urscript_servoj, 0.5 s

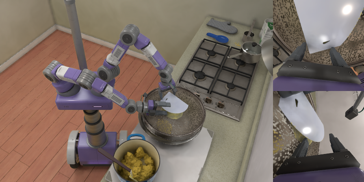R joints -55 81 10 69 126 32 -69, 261 536 233, -5 98 -18, -2 17 98, 72. L joints 53 0 -19 119 -18 37 140, 118 555 202, -4 14 -99, 31 -94 -14, 81. Torso joints 358. Camera 1221 347 1462, -67 0 -74, 0 100 0
servoj([-0.9682, 1.4091, 0.1680, 1.2111, 2.2056, 0.5539, -1.2015]) # right
rq_move(61) # right
servoj([0.9282, -0.0010, -0.3234, 2.0710, -0.3199, 0.6430, 2.4366]) # left
rq_move(35) # left
set_torso([0.358])

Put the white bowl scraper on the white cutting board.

servoj([-0.9915, 1.4758, 0.1854, 1.0735, 2.1335, 0.4964, -1.1146]) # right
servoj([0.9268, 0.0033, -0.3234, 2.0497, -0.3125, 0.6842, 2.4267]) # left
rq_move(47) # left
